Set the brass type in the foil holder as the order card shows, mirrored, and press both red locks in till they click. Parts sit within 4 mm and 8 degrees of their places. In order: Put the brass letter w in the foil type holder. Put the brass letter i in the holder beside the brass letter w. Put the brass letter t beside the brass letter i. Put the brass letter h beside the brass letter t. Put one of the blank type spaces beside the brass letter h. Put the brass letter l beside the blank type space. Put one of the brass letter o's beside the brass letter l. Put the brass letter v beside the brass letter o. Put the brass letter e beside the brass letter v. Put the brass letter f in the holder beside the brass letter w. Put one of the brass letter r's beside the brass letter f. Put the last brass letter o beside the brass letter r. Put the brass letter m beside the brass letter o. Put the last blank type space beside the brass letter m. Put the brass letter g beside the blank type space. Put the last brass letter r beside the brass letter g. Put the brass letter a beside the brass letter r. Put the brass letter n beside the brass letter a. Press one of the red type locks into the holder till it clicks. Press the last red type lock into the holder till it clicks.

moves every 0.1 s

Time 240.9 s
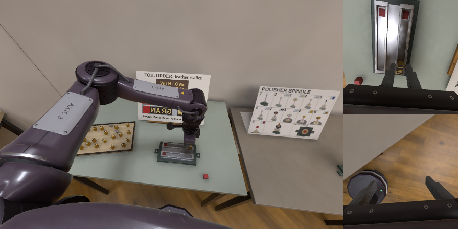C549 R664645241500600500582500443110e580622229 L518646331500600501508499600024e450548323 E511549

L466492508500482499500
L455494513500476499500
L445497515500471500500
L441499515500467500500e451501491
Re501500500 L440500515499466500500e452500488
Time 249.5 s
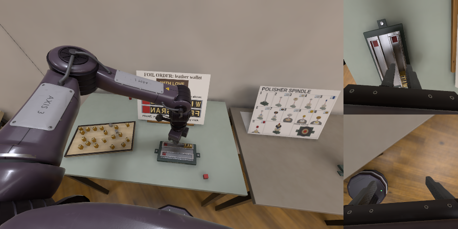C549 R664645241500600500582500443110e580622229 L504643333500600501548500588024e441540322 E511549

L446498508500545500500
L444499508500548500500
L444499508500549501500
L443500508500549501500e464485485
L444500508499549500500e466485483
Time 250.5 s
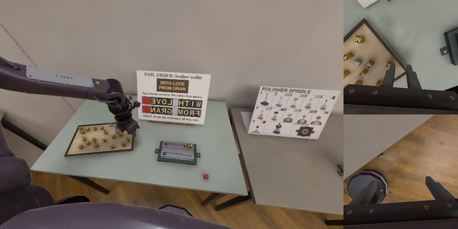C549 R664644241500600500582500443110e581622229 L445644343501600500576499435024e401528305 E511549

L470513504501526500500e484514492
L482512502501516501500e493511498
L493505500
hold
L500499499500500500500
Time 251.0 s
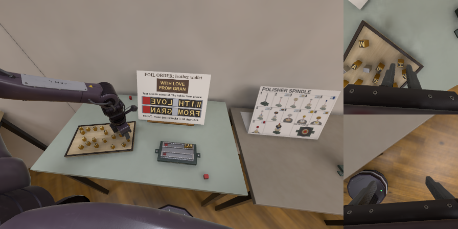C549 R664645241500600500582500443110e581622229 L439648344500600500562500421024e396533303 E511549

hold
hold
L499509499e502509504
L499517499e499517504
L499518499e499519504
L499514499e501515504
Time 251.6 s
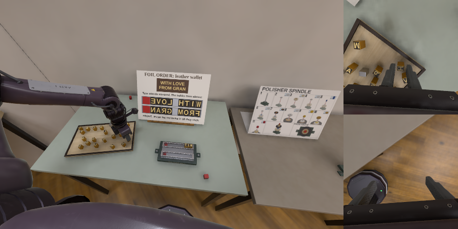C549 R664644241500600500582500443110e581622229 L439654344500600500562500421024e396538304 E511549

L499508499e500509502
hold
L500499499
L500499499500500500476
hold
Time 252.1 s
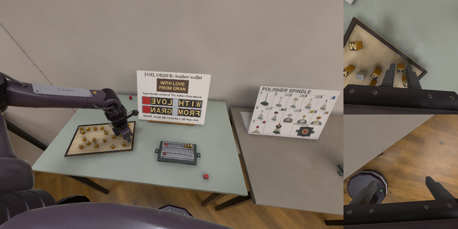C549 R664644241500600500582500443110e581622229 L439656344500600500562500421024e396541304 E511549

hold
hold
hold
hold
hold
hold
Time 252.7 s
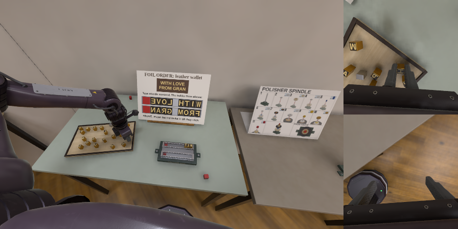C549 R664644241500600500582500443110e581622229 L439656344500600500562500421016e396541304 E511549

L499493499e496503497
L499485499e493503494
L499479499e491502492
L501475499500499500500e491503492
L507476497500493500500e497503497
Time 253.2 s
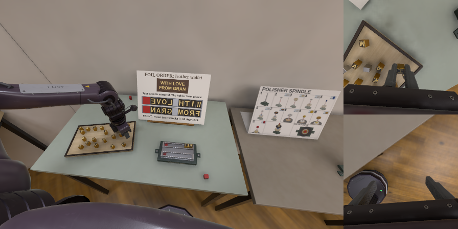C549 R664644241500600500582500443110e581622229 L440646344500600501563500423016e391542300 E511549

L516480496500485500500e503502503
L528486494500474500500
L539491492499464500500
L547495491499457500500e528497524
L551498490500453500500e534499526
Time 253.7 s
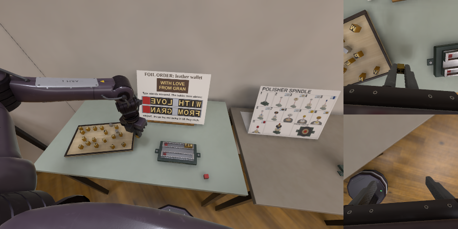C549 R664644241500600500582500443110e581621229 L459641341500600500597500474016e398542306 E511549

L552499490501451500500e536504525
L552499489500451500500
L552499489500451499500
L552499490501451499500e544503519
L552499491503451499500e544498516
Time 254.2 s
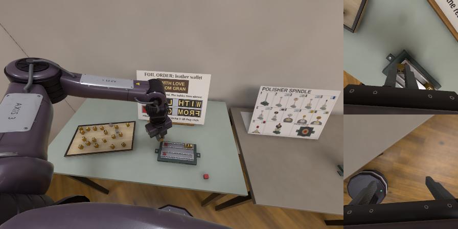C549 R664644241500600500582500443110e581621229 L488640335500600501578499562016e419544318 E511549

L551499492505451498500e544505513
L547501492506454497500e541506509
Re500499500 L541504493506460496500e540502506
L530507494506470496500e531504504
Re500497500 L520507497506480496500
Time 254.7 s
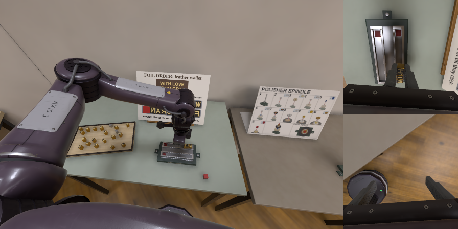C549 R664645241500600500582500443110e580622229 L510644332501599512518488598016e440547323 E511549

L508506498503489498500
L501501499
hold
hold
L499507499
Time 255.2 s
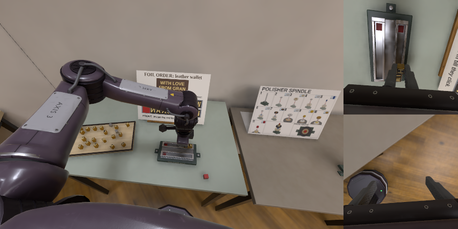C549 R664644241500600500582500443110e580622229 L512644332501599514511486598016e443548323 E511549

L499513499
L499511499
L499506499
L499503497
L499502496
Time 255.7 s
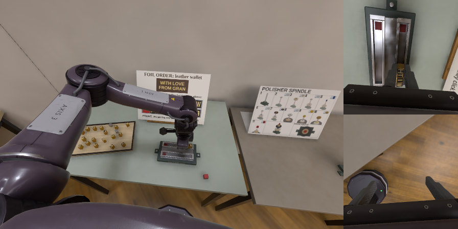C549 R664644241500600500582500443110e580622229 L512649331501599514511486598016e444551323 E511549

L499502497497500500500
L500503499493500501500
L501505500491500501500e508502500
L501506500491500500500
L500503500495500500500
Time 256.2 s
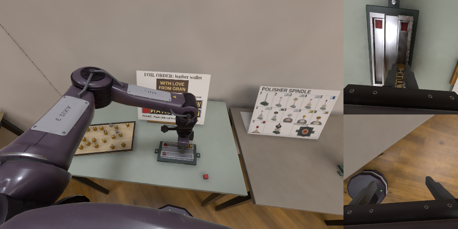C549 R664645241500600500582500443110e580622229 L513652331500600501511499599016e445553323 E511549

hold
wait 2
L499500500500500500510
L499500500500500500508
hold
hold
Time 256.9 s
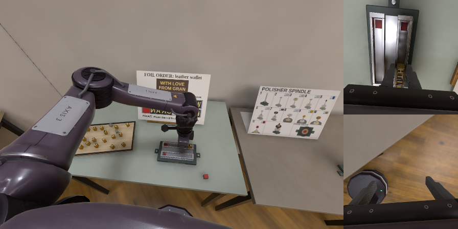C549 R664645241500600500582500443110e580622229 L513652332500600500511500599025e446553323 E511549

hold
hold
L499493499
L499483499e500488500
L494480500500498500500e496482500
